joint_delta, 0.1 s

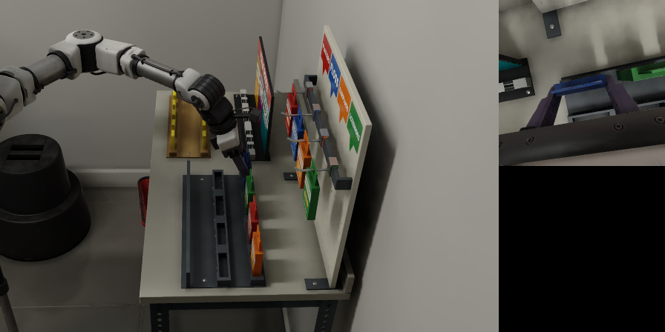R joints -65 88 89 106 -71 -72 -43, 815 105 73, 43 -1 -90, 0 -100 1, 64. Torso joints 663. Base. Camera 677 -1064 971, 10 79 -61, 99 -8 6

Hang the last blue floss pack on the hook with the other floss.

R500508487500488490503498 B500500500
